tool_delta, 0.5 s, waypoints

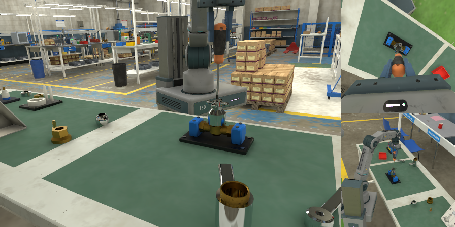R 126 23 685, 0 100 3, 100 0 8, 31. Base. Camera 325, -1 32 95, 100 4 0

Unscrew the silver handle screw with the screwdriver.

R499498502503499374490 B500500500
